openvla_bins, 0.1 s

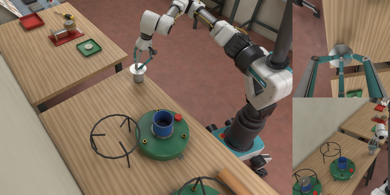R -42 -169 1210, -20 60 77, -97 -2 -23, 15, tips 0 -11 199, 12 8 200, -13 8 200. Base. Camera 938, -1 -63 -78

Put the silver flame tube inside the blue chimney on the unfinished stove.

128 127 126 128 128 128 1 128 128 128 128 128 128 128 128 128 128 128 128
